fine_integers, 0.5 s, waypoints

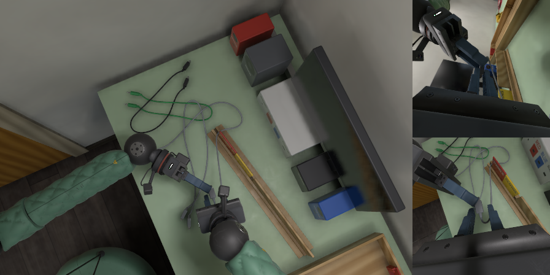R 633 -218 978, 37 31 -88, 65 -76 0, 30. L 647 -187 973, -9 -100 0, 0 0 -100, 9. Base. Camera 597 -188 2133, 15 5 -99, 42 -91 2
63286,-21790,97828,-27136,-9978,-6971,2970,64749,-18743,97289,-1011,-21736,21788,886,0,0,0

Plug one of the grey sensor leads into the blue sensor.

62985,-21630,97860,-26985,-10173,-7040,0,64716,-18722,97316,-1015,-21738,21788,0,2,5,-1
